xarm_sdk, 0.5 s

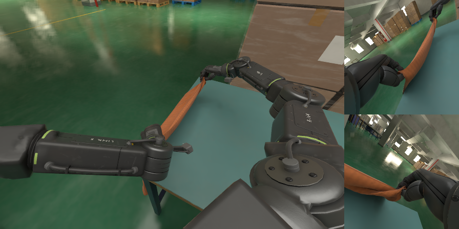R 578 -567 131, 38 21 -90, 87 24 42, 0, tips 7 44 100, 19 44 105, 2 51 108, -10 40 102, -23 42 92. L 389 -187 132, 20 -24 -95, -93 25 -26, 0, tips 13 -45 99, 18 -52 106, 2 -43 104, -11 -42 103, -23 -43 92. Base. Head -35 45. Camera 120 -50 559, 58 -40 -71, -57 -82 0
right.set_servo_cartesian([577.7, -567.5, 131.5, 155.0, -5.1, 107.8])
right.set_gripper_position(0)
right.move_thumb(7.2, 44.3, 99.6)
right.move_index(19.1, 44.4, 104.9)
right.move_middle(1.8, 50.5, 107.7)
right.move_ring(-10.3, 39.8, 102.5)
right.move_little(-23.0, 41.8, 92.0)
left.set_servo_cartesian([389.2, -186.9, 132.0, -164.6, -9.7, -107.9])
left.set_gripper_position(0)
left.move_thumb(13.2, -45.1, 99.5)
left.move_index(17.8, -51.9, 106.3)
left.move_middle(2.4, -43.4, 103.6)
left.move_ring(-10.9, -41.6, 102.5)
left.move_little(-22.9, -42.9, 92.0)
base.move(0.0, 0.0, 0.0)
head.move(-35.0, 45.1)

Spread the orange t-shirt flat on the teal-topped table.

right.set_servo_cartesian([577.6, -567.5, 131.7, 155.0, -5.1, 107.8])
right.move_thumb(17.3, 67.7, 83.8)
right.move_index(15.9, 26.2, 95.4)
right.move_middle(3.7, 35.7, 99.4)
right.move_little(-22.9, 41.7, 92.0)
left.set_servo_cartesian([389.0, -186.9, 132.1, -164.6, -9.6, -107.9])
left.move_thumb(17.2, -66.3, 84.8)
left.move_index(16.3, -28.1, 95.7)
left.move_middle(3.7, -36.6, 99.9)
left.move_little(-22.8, -42.8, 92.0)
base.move(-0.1, 0.0, 0.0)
